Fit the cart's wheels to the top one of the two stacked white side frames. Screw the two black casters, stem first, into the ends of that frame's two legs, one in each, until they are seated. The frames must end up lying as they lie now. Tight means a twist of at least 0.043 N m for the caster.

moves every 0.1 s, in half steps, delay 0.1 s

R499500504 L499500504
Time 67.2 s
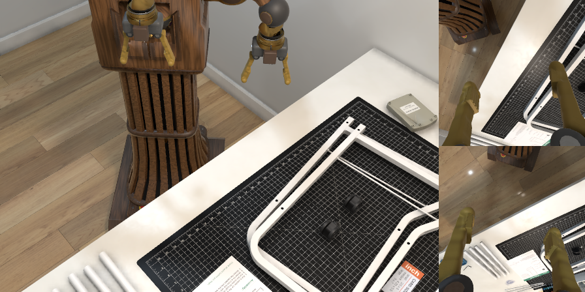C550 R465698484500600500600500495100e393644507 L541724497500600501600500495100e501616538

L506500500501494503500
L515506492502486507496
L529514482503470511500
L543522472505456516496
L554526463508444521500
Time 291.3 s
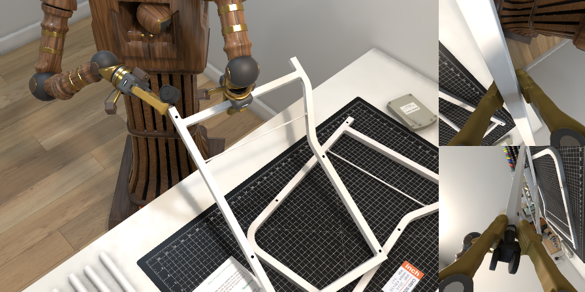C550 R478718462577514438533575557013e381753527 L517728476491591540452461578009e508629515

R506502508528524452500
R506500508531526449500
R506500508532526447500
R504500506529524450510
R504500506519516466507
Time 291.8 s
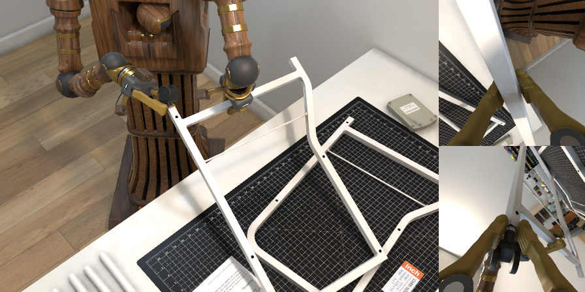C550 R478718462569503427563548561013e397764543 L517728476491591540452461578009e508629515

hold
R499500504
hold
hold
hold
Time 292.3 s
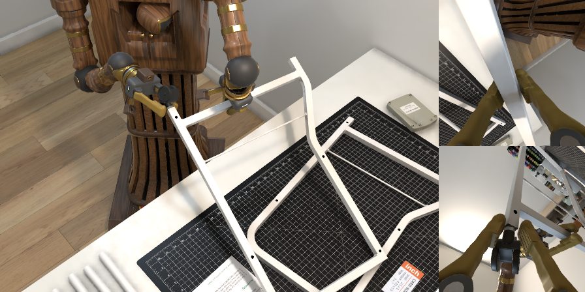C550 R479718463564500423573533560020e406767551 L517728475491591540452461578009e508629515

hold
hold
R498494506483486528500
R496492507464470558500
R491492503453460579500
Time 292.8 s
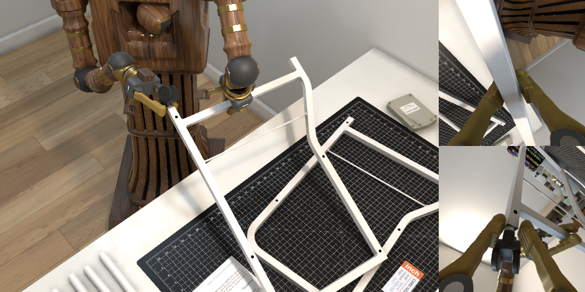C550 R479718463565500424571537561020e404766549 L517728476491591540452461578009e508629515

R492492499450458585500
R494492500450456585500
R496492501450456585500
R498494499450456585500
R500494500453458581490
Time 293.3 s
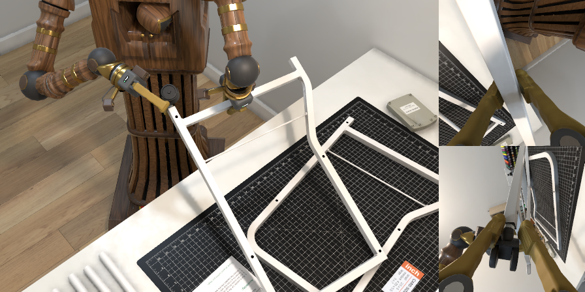C550 R478717463580522444512586550021e375744519 L517727475491591540452461578009e508629515

R499494502467472557490
R499496504484486529490
R501498504496496507490
R501498504499498502491
R502500507502500501493
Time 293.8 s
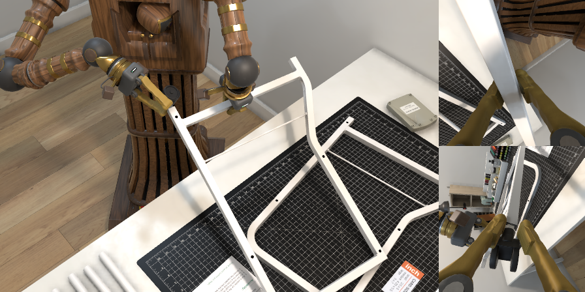C550 R478716462578540452470591527014e369724507 L517728476491591540452461578009e508629515

R502500507503502497500
R502502507516512478500
R500502506527522454500
R502504507536530440500
R502504507538532435500
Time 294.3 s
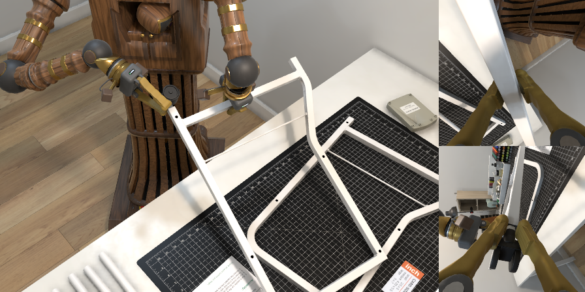C550 R478716462579535450482592536013e369729510 L517728476491591540452461578009e508629515

R503502509541534433500
R503502509541534433500e573610585
R506502508541534433500
R506500508539532433500
R506500508539532433500
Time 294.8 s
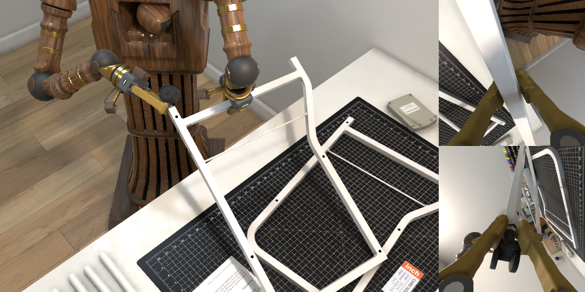C550 R478717462576512436538571559012e382754528 L517728476492591540452461578009e508629515

R504500508537532436510
R504498508527522456508
R503498505514512477500
hold
hold
